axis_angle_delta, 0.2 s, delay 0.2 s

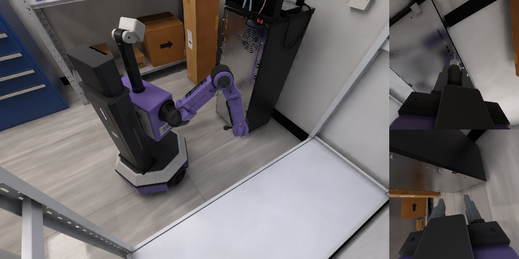R 440 -444 419, 80 32 -50, -21 -64 -74, 47. L 593 0 240, 92 -38 0, 31 74 60, 29. Base. Camera -403 -727 1312, 51 41 -76, 60 -80 -3

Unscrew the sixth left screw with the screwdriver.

right position: 0.0 0.0 0.0
left position: 0.4 -0.1 0.1; rotation: -0.92 0.38 0.00 61.8; gripper: 2.0
base: 0.0 0.0 0.0
